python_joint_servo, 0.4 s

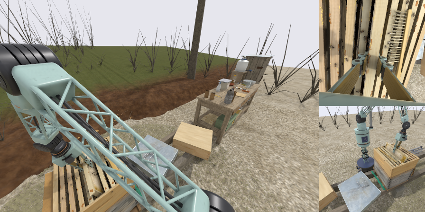R joints -25 51 101 -23 37 44, 750 252 965, 0 -26 -97, 1 -97 26, 25. Torso joints 280. Base. Camera 50 151 1736, 67 -57 -49, -65 -76 0
arm.servo_j([-0.442, 0.885, 1.762, -0.405, 0.644, 0.772])
arm.gripper.move(0.025)
torso.move(0.280)
base.move(0.000, 0.000, 0.000)

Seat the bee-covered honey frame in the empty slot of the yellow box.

arm.servo_j([-0.400, 0.866, 1.798, -0.327, 0.570, 0.686])
arm.gripper.move(0.000)
